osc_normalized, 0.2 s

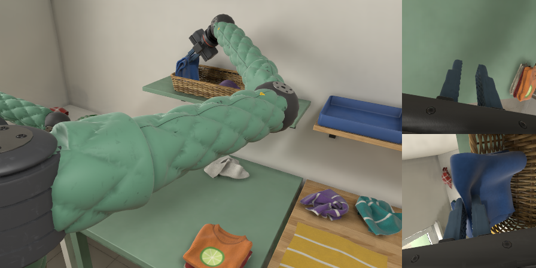R 1001 94 1268, 11 74 -66, 5 -67 -74, 9. L 582 208 940, 30 -53 -79, 11 -81 58, 21. Base. Camera -31 -546 1558, 77 43 -46, 50 -87 3

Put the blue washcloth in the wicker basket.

[0.000, -0.036, -0.058, 0.000, 0.000, 0.000, 0.89, 0.000, 0.000, 0.000, 0.000, 0.000, 0.000, 0.62, 0.000, 0.000, 0.000]
